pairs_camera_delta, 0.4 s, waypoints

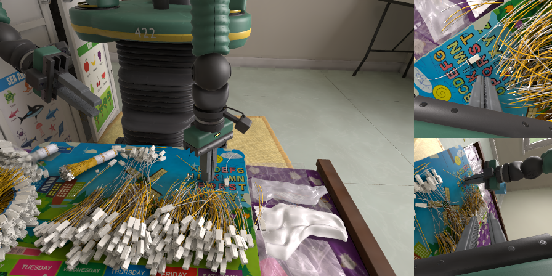R -246 -69 556, 81 58 -8, 43 -68 -60, 21. L 2 92 635, -2 83 55, -72 37 -59, 3. Camera 474, 2 -83 -55

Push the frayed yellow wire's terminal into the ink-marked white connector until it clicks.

L: position x=-8 y=-40 z=-28 rotation rx=+1.0 ry=-2.3 rz=+0.2 grip=-3
